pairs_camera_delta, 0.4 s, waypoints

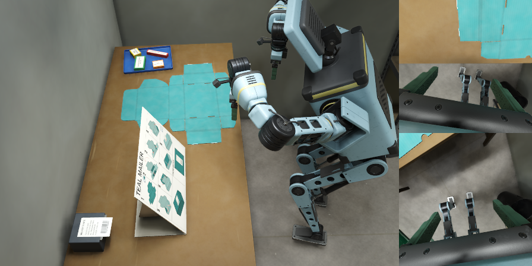R 357 -302 1861, 4 68 73, 22 -72 66, 110. L 154 -106 1625, 3 68 74, 22 -72 65, 110. Base. Camera 1323, -4 -68 -74

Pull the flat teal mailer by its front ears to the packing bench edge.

R: position x=+0 y=+0 z=+0 | L: position x=+0 y=+0 z=+0 | base forward=+6 left=-62 turn_left=+5.2
